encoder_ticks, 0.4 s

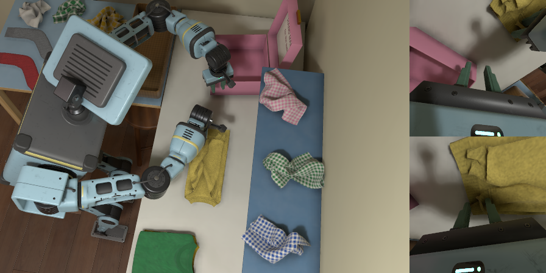R joints 107 -14 -89 59 81 -77 71, 495 184 806, -1 20 -98, 3 -98 -20, 34. L joints 121 55 -87 97 91 -94 -19, 538 328 922, 2 0 -100, -87 -49 -2, 30. Torso joints 368. Base. Camera 623 -610 2399, -7 43 -90, 99 13 -1
3267,1887,1041,2715,2968,1174,2851,34,3429,2676,1062,3149,3079,979,1831,30,368,0,0,2048

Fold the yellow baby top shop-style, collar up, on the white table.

3302,1902,1072,2754,2982,1134,2871,34,3429,2676,1062,3148,3079,979,1831,30,368,0,0,2048
